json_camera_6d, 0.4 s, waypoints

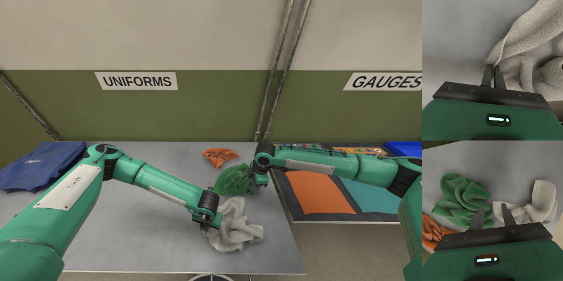R 202 212 660, 0 78 63, 0 63 -78, 40. L -18 376 617, -3 76 65, 96 21 -20, 6. Base. Head 0 40. Camera 1506, 0 -76 -64
{"right": {"position": [0.202, 0.212, 0.660], "rotation": [1.000, 0.002, 0.003, 0.001, 0.628, -0.778], "gripper": 0.040}, "left": {"position": [-0.018, 0.376, 0.617], "rotation": [0.288, -0.612, 0.737, 0.957, 0.211, -0.199], "gripper": 0.006}, "base": [0.000, 0.000, 0.000], "head": [0.001, 0.697]}

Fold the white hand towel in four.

{"right": {"position": [0.202, 0.212, 0.660], "rotation": [1.000, 0.001, 0.002, 0.001, 0.628, -0.778], "gripper": 0.040}, "left": {"position": [-0.034, 0.355, 0.600], "rotation": [0.394, -0.594, 0.701, 0.919, 0.254, -0.302], "gripper": 0.000}, "base": [0.000, 0.000, 0.000], "head": [0.000, 0.697]}
